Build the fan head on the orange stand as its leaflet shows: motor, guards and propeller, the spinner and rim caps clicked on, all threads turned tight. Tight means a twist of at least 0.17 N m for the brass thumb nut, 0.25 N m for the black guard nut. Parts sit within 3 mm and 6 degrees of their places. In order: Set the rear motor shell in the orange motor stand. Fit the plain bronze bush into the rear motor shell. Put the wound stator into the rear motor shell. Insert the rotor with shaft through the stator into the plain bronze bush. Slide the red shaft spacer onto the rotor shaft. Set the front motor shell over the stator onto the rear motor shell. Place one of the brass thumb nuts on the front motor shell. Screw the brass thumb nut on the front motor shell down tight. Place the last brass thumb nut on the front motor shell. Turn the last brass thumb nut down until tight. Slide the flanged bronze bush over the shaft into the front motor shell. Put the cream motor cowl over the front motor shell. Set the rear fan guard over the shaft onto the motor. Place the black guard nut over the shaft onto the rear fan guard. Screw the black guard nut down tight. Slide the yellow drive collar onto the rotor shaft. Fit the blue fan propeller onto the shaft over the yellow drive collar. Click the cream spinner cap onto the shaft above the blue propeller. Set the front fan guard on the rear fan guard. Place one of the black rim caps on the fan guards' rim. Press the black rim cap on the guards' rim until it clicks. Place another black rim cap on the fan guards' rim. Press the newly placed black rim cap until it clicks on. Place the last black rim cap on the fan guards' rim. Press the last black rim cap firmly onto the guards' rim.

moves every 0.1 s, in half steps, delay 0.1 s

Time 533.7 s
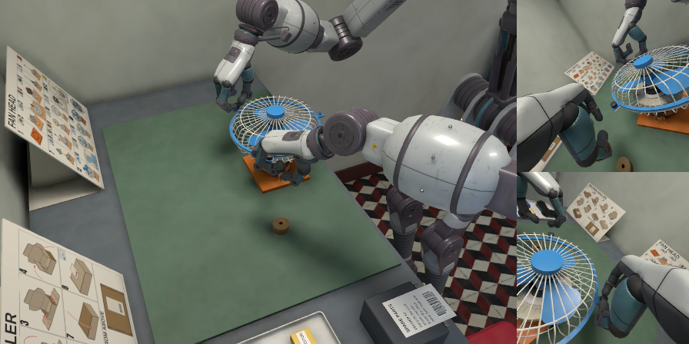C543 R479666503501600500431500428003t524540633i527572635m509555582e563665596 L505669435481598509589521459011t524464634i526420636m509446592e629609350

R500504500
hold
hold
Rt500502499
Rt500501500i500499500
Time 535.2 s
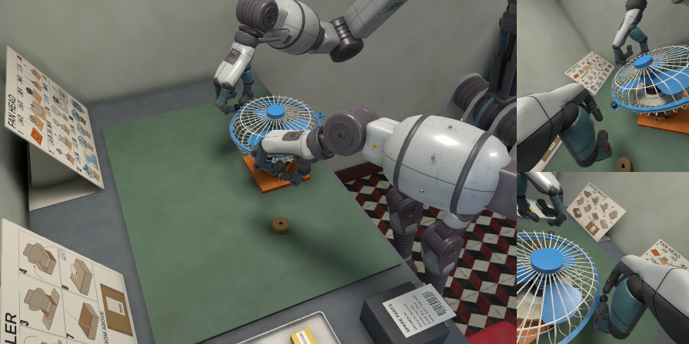C543 R479667503501600500431500428010t524536633i526579636m509554586e564666596 L505669435481598509589521459011t524464634i526420636m509446592e629609350

R500486500498498499500m500500505
R496482503493498492500
R495484504489500487500
hold
hold
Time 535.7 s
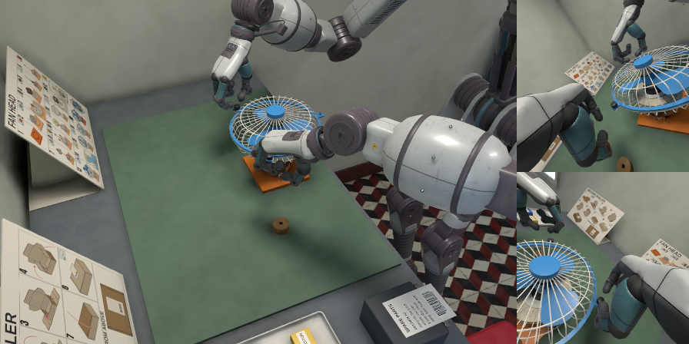C543 R479663503506600494431500428009t524537633i526579636m509554592e562665595 L505669435481598509589521459011t524464634i526420636m509446592e629609350

R500500500498500499500
Rt500503500i500496500m500500501
Rt500505500i500494500
hold
Rt500503500i501494500
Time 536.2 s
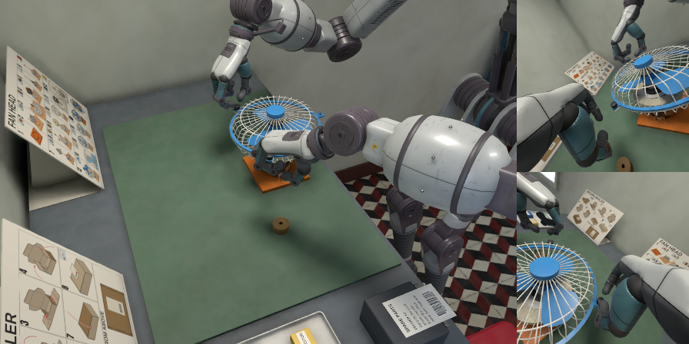C543 R479663503507600493431500428004t524540633i526575636m509554593e563665595 L505669435481598509589521459011t524464634i526420636m509446592e629609350

Rt500502500i501494500
Rt500502500i501494500
Rt500503500i501494500
Rt500504500
Rt500504500
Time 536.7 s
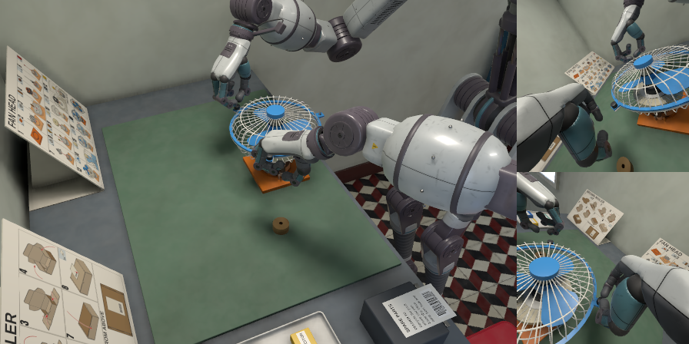C543 R479663503507600493431500428000t524544633i528566636m509554593e563665595 L505669435481598509589521459011t524464634i526420636m509446592e629609350

Rt500505500
R500504500t500505500
R500510500t500505500
R500516500t500501498i500498498m500500499
R500518500t500501498i500497498m500500496
